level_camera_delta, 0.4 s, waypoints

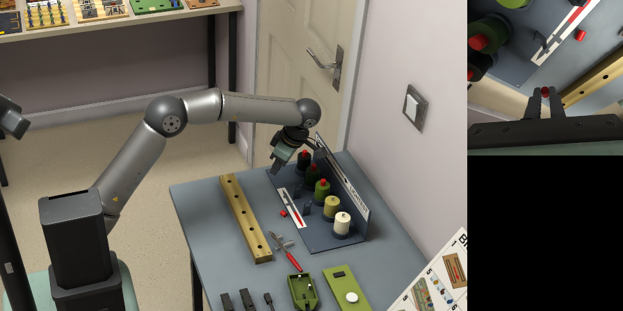R 127 1149 1346, -29 95 15, -46 0 -89, 13. Base. Camera 1241, 1 63 77, 100 -1 0

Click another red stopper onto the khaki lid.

R550495462478489452494 B500500500
